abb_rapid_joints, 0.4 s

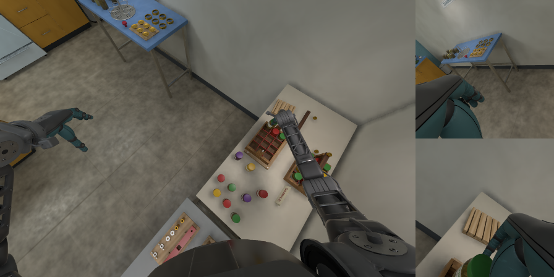R joints 12 30 -8 70 0 -57 59, 546 -516 969, 0 0 -100, 64 -77 0, 25, tips 14 16 124, 14 69 125, 7 44 63, -11 42 56. L joints 8 61 8 130 56 -89 31, 460 363 1350, 0 0 -100, -100 0 0, 96, tips 15 12 123, 21 -106 124, 4 -106 125, -13 -107 122. Torso joints 645. Base. Camera 213 -10 1782, 33 -6 -94, -18 -98 0
T_ROB_R: MoveAbsJ [11.6,30.3,-7.9,70.0,0.4,-57.3,58.6], vmax, fine, tool0;
T_ROB_R: g_MoveTo 25.5;
T_ROB_R: Set_thumb [14.5,16.3,124.4];
T_ROB_R: Set_index [14.4,69.2,125.0];
T_ROB_R: Set_middle [6.6,44.4,62.9];
T_ROB_R: Set_ring [-10.7,42.3,55.9];
T_ROB_L: MoveAbsJ [8.0,61.5,8.4,129.9,56.2,-89.2,30.7], vmax, fine, tool0;
T_ROB_L: g_MoveTo 96.0;
T_ROB_L: Set_thumb [15.1,12.0,123.1];
T_ROB_L: Set_index [21.1,-105.7,124.2];
T_ROB_L: Set_middle [4.0,-106.2,125.3];
T_ROB_L: Set_ring [-12.5,-106.9,121.5];
Set_torso [645.1];
Set_base [0.0,0.0,0.0];

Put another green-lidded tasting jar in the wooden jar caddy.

T_ROB_R: MoveAbsJ [13.9,27.6,-9.1,61.7,-2.8,-51.0,60.4], vmax, fine, tool0;
T_ROB_R: g_MoveTo 10.1;
T_ROB_R: Set_thumb [16.2,43.3,118.4];
T_ROB_R: Set_index [18.6,43.7,116.3];
T_ROB_R: Set_middle [6.6,43.9,63.6];
T_ROB_R: Set_ring [-10.2,41.9,56.1];
